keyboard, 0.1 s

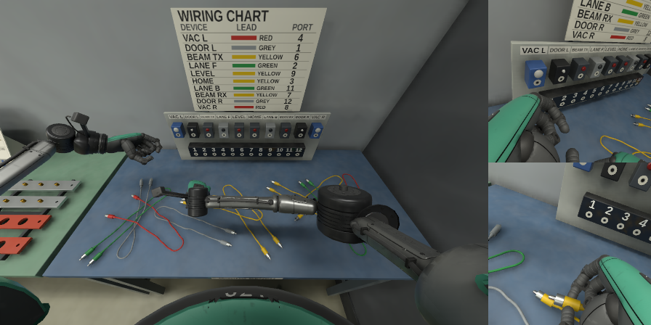R -204 541 325, -37 93 1, 0 -1 100, 2, tips 18 34 106, 18 57 108, 6 45 62, -10 43 56, -22 41 51. L -291 378 392, 73 65 -21, -24 -5 -97, 11, tips 17 -28 106, 17 -66 108, 6 -43 74, -10 -40 66, -22 -39 60. Base. Head 0 45. Camera 594, 0 72 70, 100 0 0

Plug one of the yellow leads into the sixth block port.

R> d1 f9 s8 q5 l2 x2 thumb 0 2 -2 index 1 -2 -2
